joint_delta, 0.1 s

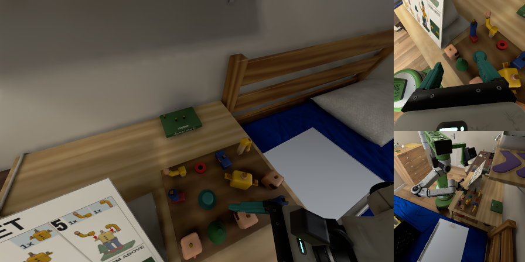R joints 72 74 -100 142 -81 57 -39, 532 144 131, -15 71 -69, 98 21 0, 81. Torso joints 340. Base. Head 20 53. Camera 512 220 453, 57 21 -80, 34 -94 0

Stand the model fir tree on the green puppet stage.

R493472444485440484496489 B500500500 E499500
